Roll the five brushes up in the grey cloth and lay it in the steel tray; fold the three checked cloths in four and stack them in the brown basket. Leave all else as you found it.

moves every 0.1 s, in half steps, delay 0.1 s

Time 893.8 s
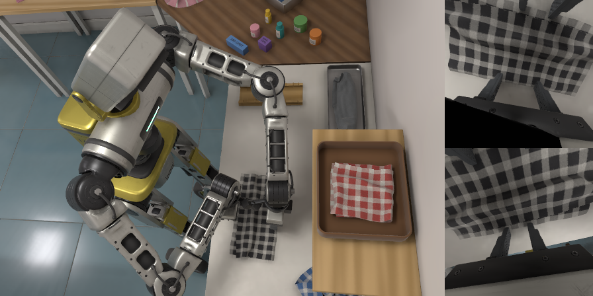C561 R459807349499600500486500401036e423755287 L491807343491600501515500599067e494725410

hold
hold
R500502500 L500502500
L500504500
R500504500 L500508500
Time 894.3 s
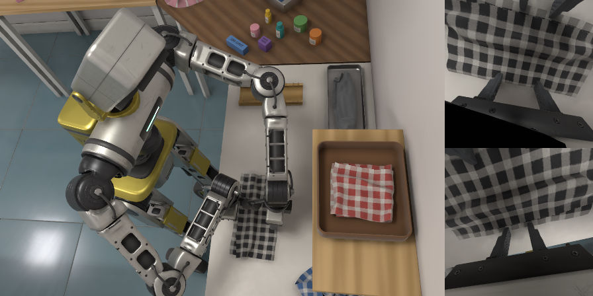C561 R459808349499600500486500401036e423755287 L491808344491600501515500599067e494725410

L499508498
R500504500 L498510501
hold
R500506500500500500494 L498508501500500500494
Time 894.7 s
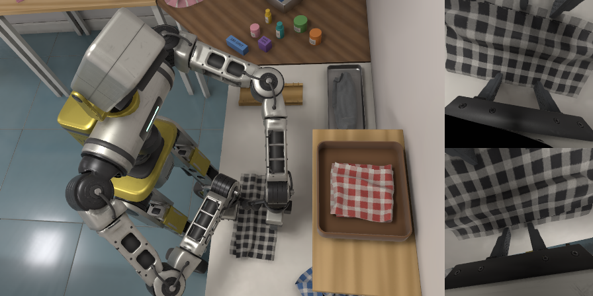C561 R459808349499600500486500401036e422755287 L491808344492600501515500599067e494726410

hold
hold
R500504500
R499504498501500502496 L500506500501500502496
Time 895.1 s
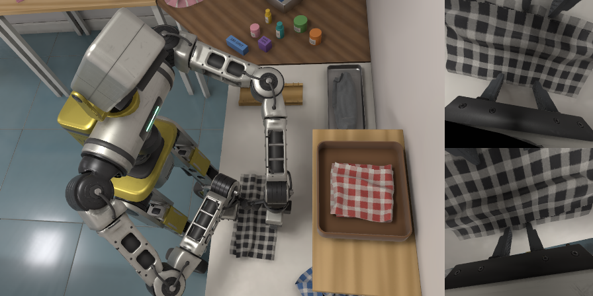C561 R459808349499600500486500401030e422755287 L490808344492600501515500599061e494726410

hold
hold
L499508503
R500506500498502501495 L499508503500500500496
hold
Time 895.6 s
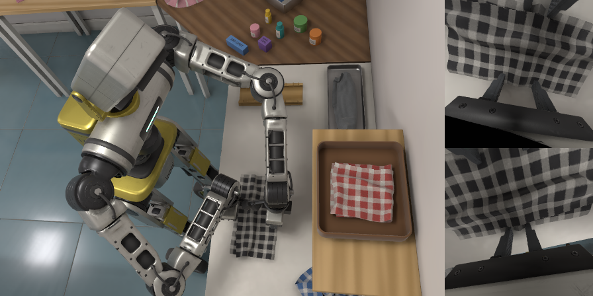C561 R459808349499600501486500401026e422755287 L490808343492600501515500599057e493726409

R500506500500500500500
hold
R499504498501500502495 L500508500501500502495
hold
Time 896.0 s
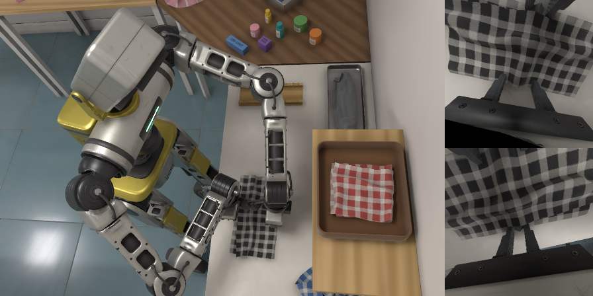C561 R459808349499600500485500401016e423755287 L490808343492600501515500599049e494726410

R499506498
hold
R500506500500500500495 L499506503500500500497
hold
L499508503
